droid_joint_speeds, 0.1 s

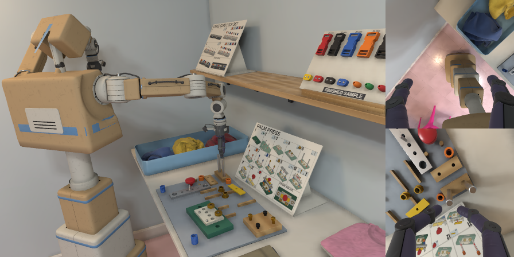R joints 83 58 -102 62 -72 5 85, 393 -537 921, 1 0 -100, 98 19 1, 25, tips 0 -21 146, 0 21 146. L joints 140 12 -112 87 -84 48 -112, 377 160 1252, 0 0 -100, 0 -100 0, 126, tips 0 75 146, 0 -74 147. Torso joints 601. Base. Camera -887 -1043 1497, 85 43 -30, 42 -90 -10

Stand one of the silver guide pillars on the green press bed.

[-0.20, -0.09, -0.01, -0.16, 0.19, 0.02, -0.04, 0.80, 0.000, 0.000, 0.000, 0.000, 0.000, 0.000, 0.00, 0.00, 0.00, 0.00, 0.00, 0.00, 0.00, 0.00, 0.000, 0.000, 0.000, 0.000, 0.000, 0.000, 0.000, 0.000, 0.000, 0.00]
